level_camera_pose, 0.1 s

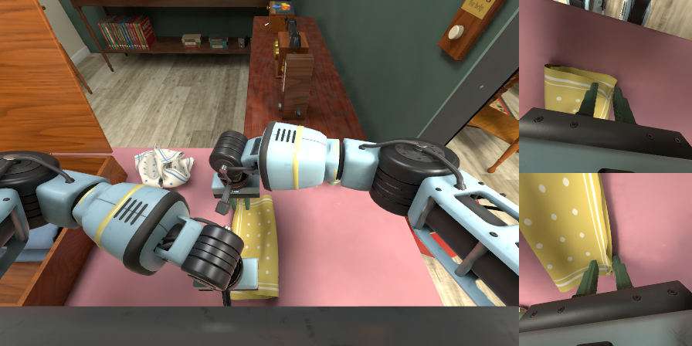R -52 522 295, 3 100 0, -100 3 0, 26. L -53 523 93, 6 100 0, -100 6 0, 27. Base. Head 0 52. Camera 537, 0 79 62, 100 0 0
R487631324503600500400503500026 L487631273506600500400506500027 B500500500 E500500

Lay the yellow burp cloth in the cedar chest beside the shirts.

R488631324503600500400503500021 L488631273505600500400505500021
